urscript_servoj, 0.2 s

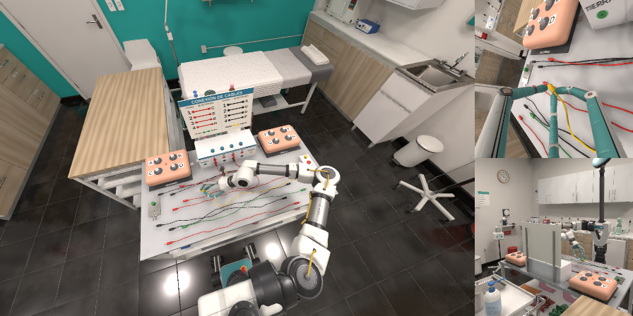R joints 97 49 -102 112 -81 30 -17, 535 64 94, 24 73 -64, -20 -61 -77, 14, tips 0 -22 199, 8 5 200, -8 4 200. Torso joints 257. Base. Camera 151 -26 968, 53 -15 -84, -27 -96 0
servoj([1.6894, 0.8581, -1.7760, 1.9510, -1.4170, 0.5213, -0.3002])
rq_move(235)
set_thumb([0.000, -0.022, 0.199])
set_index([0.008, 0.005, 0.200])
set_middle([-0.008, 0.004, 0.200])
set_torso([0.257])
set_base([0.000, 0.000, 0.0000])

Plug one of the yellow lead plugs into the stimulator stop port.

servoj([1.7893, 0.9733, -1.8016, 2.0179, -1.5957, 0.5438, 0.0119])
rq_move(255)
set_thumb([0.000, -0.022, 0.200])
set_index([-0.001, 0.005, 0.198])
set_middle([0.001, 0.003, 0.197])
